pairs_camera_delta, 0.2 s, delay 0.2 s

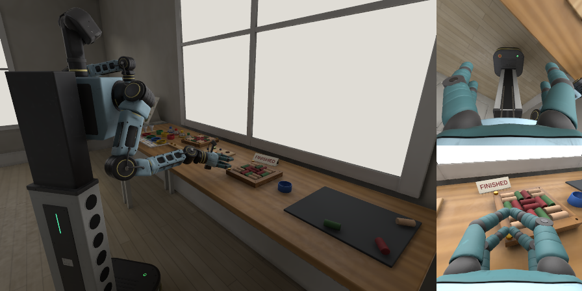R 55 83 1144, 87 18 45, 40 26 -88, 0, tips 19 -5 131, 19 8 131, -19 6 131, -19 -7 131. L -463 -207 1227, 0 96 29, 98 6 -20, 112, tips 19 66 131, 19 -66 131, -19 -66 131, -19 66 131. Base. Camera 1283, 0 -96 -29

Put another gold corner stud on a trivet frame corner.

R: position x=-24 y=-38 z=+19 rotation rx=+0.2 ry=-3.8 rz=-0.8 grip=+25 thumb thumb_x=+0 thumb_y=-15 thumb_z=+0 index index_x=+0 index_y=+13 index_z=+0 middle middle_x=+0 middle_y=+15 middle_z=+0 ring ring_x=+0 ring_y=-13 ring_z=+0 | L: position x=+0 y=+0 z=+0
